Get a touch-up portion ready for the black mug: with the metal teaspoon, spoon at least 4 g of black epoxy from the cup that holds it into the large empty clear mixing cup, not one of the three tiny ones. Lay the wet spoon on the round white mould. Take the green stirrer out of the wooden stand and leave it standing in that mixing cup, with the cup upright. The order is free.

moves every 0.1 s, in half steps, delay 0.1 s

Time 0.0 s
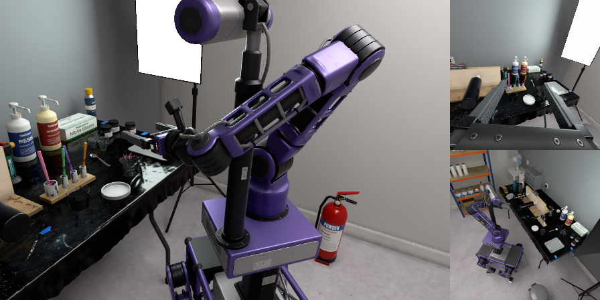C525 R453575429434515573574498567080e565520414

hold
R505500493497500500500
R514498485494500500500
R528496471490502501500
R543494452484502500500
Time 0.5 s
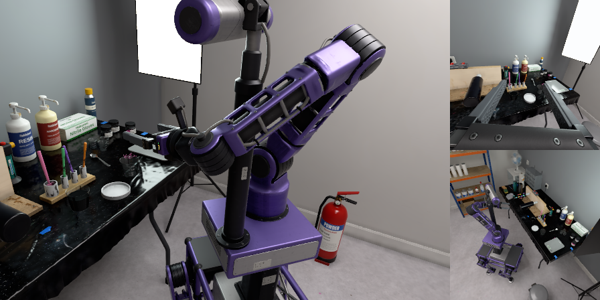C525 R456574427434518573574500567080e565520415

R558492436476502500500
R572492427470502499460
R580492422467502499460
R585492421465502496468
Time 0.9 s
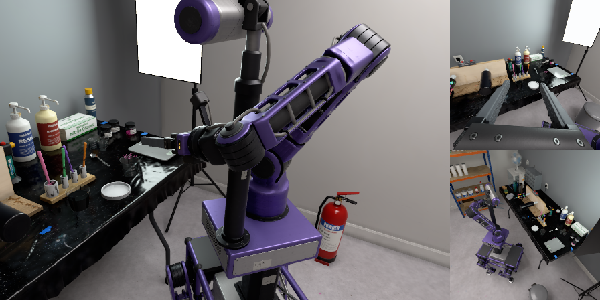C525 R469573412434531569575513565059e571520421

R590492424462500496500
R597490426461498494500
R604488433459498493500
R604486446459498493500
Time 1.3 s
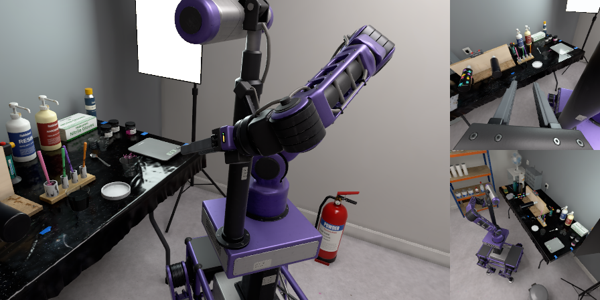C525 R489571396435551556574529560034e578520430

R606484463461498494500
R608482480462500493500e547522566
R608482502462500490500e549528577
R605482523462502490500
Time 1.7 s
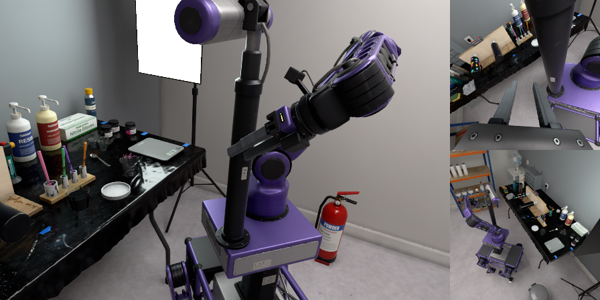C525 R512567389437568537575542551034e586523443

R595482548464506489500
R579484566464508486500
R560486583463512485500
R539486599463516485500
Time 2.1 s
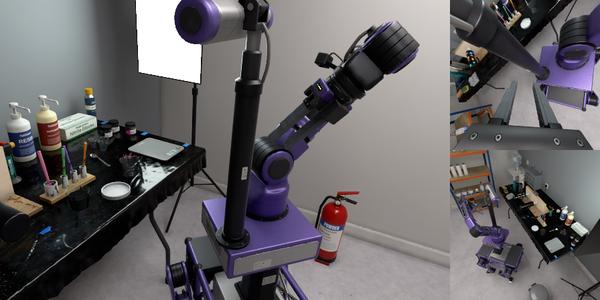C525 R531563400444581518581548535034e595532465

R518490606466522485500
R499494612467530486500
R485498614470536489500
R478502618472540490500
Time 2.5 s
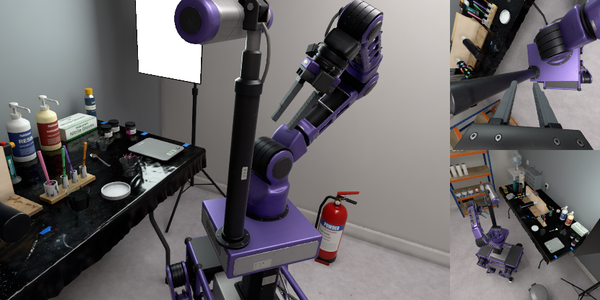C525 R534562422455589503589545508034e601546485

R477508616475544493500
R481514615479548497500
R491520617482554497500
R500526619482560497500
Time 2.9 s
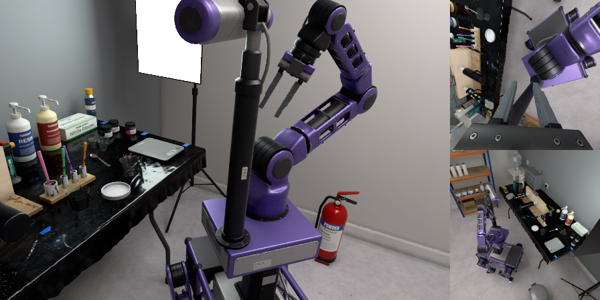C525 R530564447460592499588538471034e606560491

R512532617482562497500
R521534609485562498500e548556445
R527538601486562496500e555540402
R533540593487562498500e554526368
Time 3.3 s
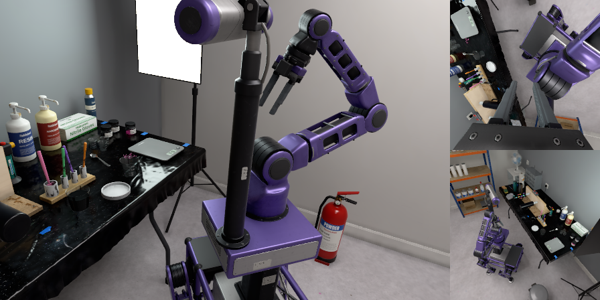C525 R533571471463593502567528431034e615573485

R534540585486556499500e539510368
R531536572489550499500e519494385
R523528557493538498500e507484411
R516518537496526498500e500482439
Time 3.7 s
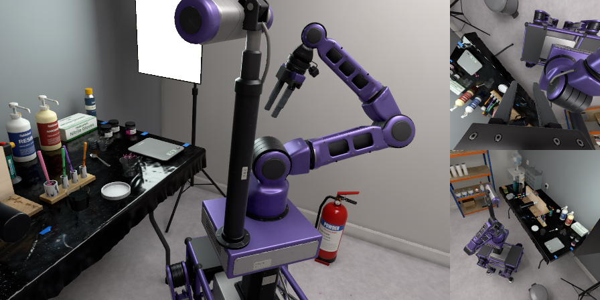C525 R540579487465594505536518409034e623576460

R508510522497516500500e498488464
hold
hold
hold
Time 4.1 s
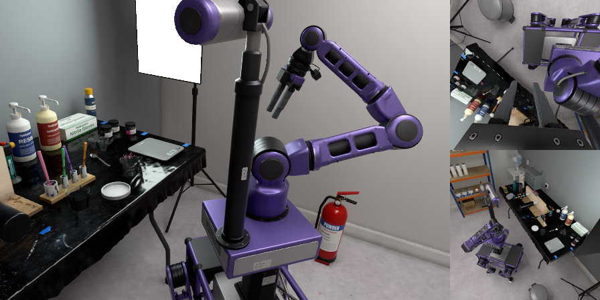C525 R541581491466594506528516405034e623573452

hold
hold
R498502501
R494502502499496498500e496486493
R490502501496494498500e494476487
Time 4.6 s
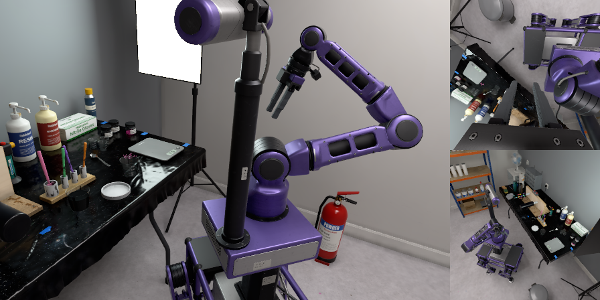C525 R541581491466594506528517405034e623573452

R486502502496494498500e490468485
R483504504494492500500e487462482
R478506506494492500500e482456476
R477508510493492501500e478450474
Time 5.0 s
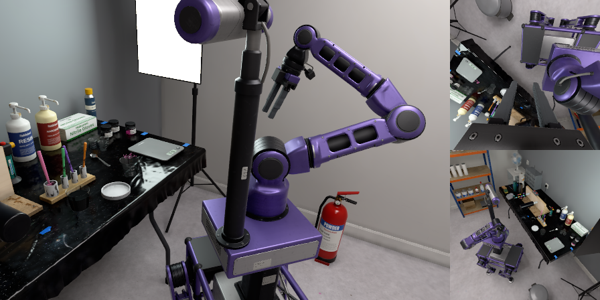C525 R538582492467594501534512407034e621566448

R476510513490492501500e471442472
R476514518491494502500e465436472
R476518521493494504500e458434470
R480522528491496505500e452430470
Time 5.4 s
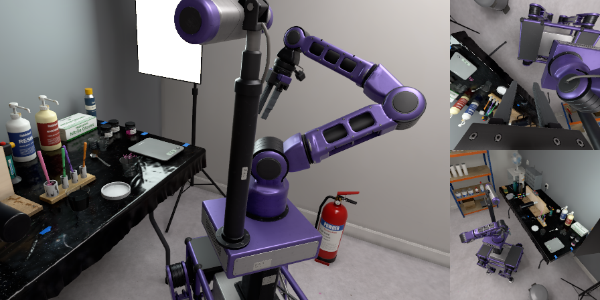C525 R532584495466594493538507408034e615554443

R483524536494500505500e445430474
R491528542495504507500e439430476
R501534547497506505500e431430478
R509538553501510504500e425432484
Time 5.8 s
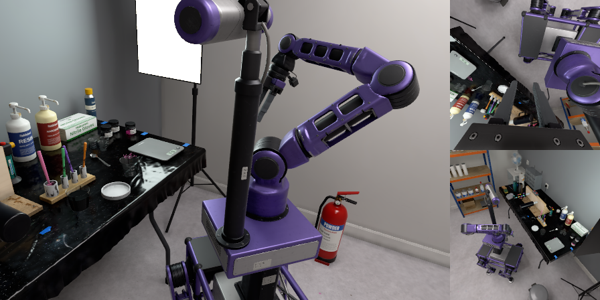C525 R530590503462592488538503407034e603538437

R522542558504512505500e420434490
R540546561507516502500e415438497
R555548560510518496500e412444503
R570548559513520494500e411450511
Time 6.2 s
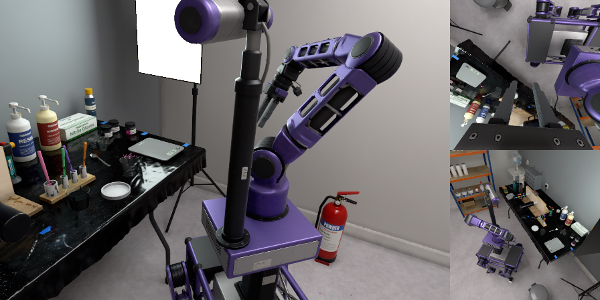C525 R536600515459591494528507404034e586524436

R587548554515520490500e412456518
R603544545515520484500e413462525
R615540535514520480500e414468532
R625536521513520475500e418474537
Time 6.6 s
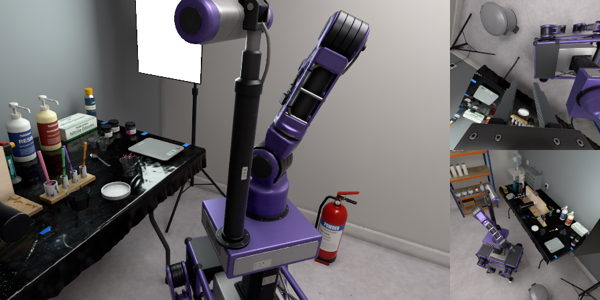C525 R556610526467594509514515402034e567514440

R633528509512520471500e424480540
R635520496511518467500e429486543
R634512486508516467500e434492547
R628504476505514466500e443496550
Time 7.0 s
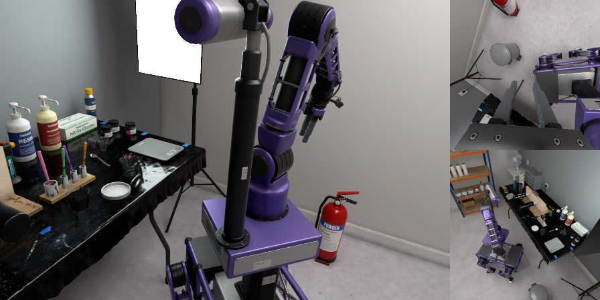C525 R585615527490597520504521402034e550509449

R620496470502512466500e449500548
R610490465498510467500e456502547
R598486463498510470500e462504544
R585484460498508473500e468504539
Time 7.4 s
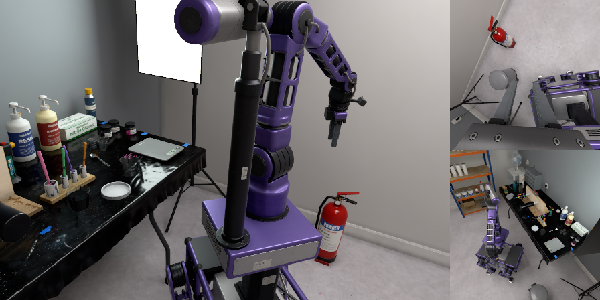C525 R610614519516597521501521402034e539509459

R568484465496506477500e472506532
R553484470497506481500e478506527
R540486476497504487500e483506520
R524490485496502490500e489504515
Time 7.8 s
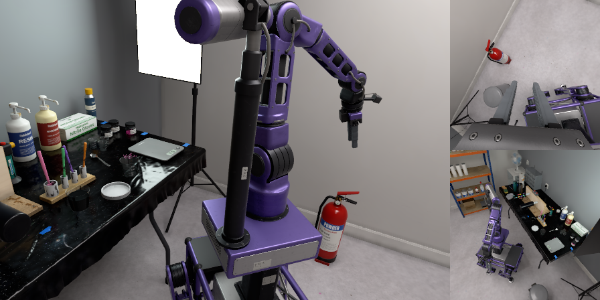C525 R624610512531593518499519402034e534510466

R512496492e494502508
hold
hold
hold
R493498514499496498500e502498496
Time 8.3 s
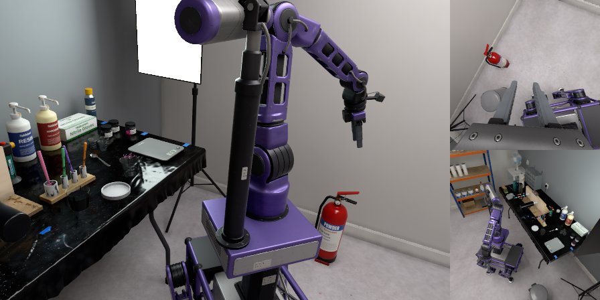C525 R626609510534592517499518402034e532511468

R485496529497490497500e504498489
R472494551493482495500e505498488
R461492571489474494500
R447490594488466492500
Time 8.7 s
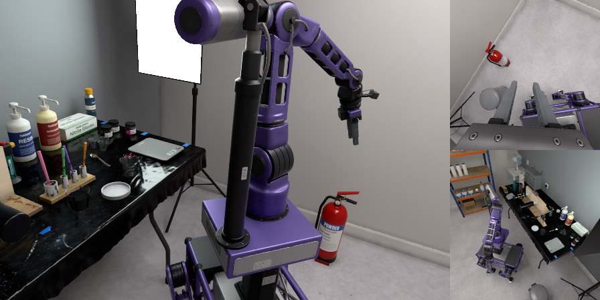C525 R623608516535592517507515401034e533510466

R435492605486462491500
R426496607486460491500e465514539
R419498605489460491500e460516540
R412502600489462491500
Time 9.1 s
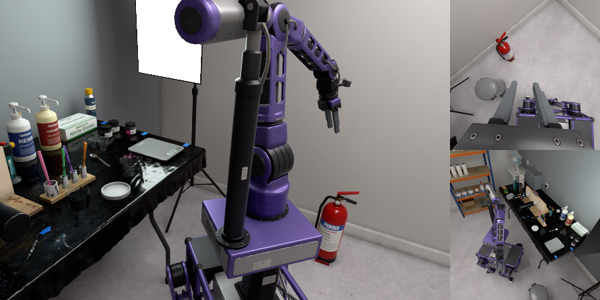C525 R610607538537591517534504406034e527513473

R407504597489462491500e472514529
R403508593488462492500e480512523
R402510585491462492500e476514524
R397514579492464494500e466518525
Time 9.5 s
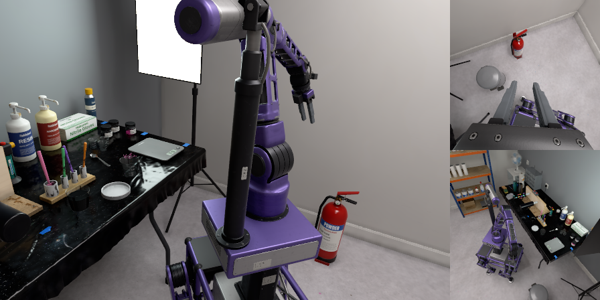C525 R591607559538591519559492420034e520516480

R392516573492464494500e463520524
R388518569492464494500e469518522
R385518566492464494500e477516520
R381520559493464495500
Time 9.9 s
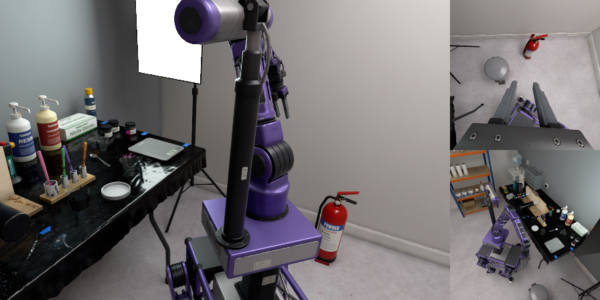C525 R567610576537590524578484440034e513520486

R380524551493466495500
R377526544495466497500
R374528541495466497500
R371526535495466497500
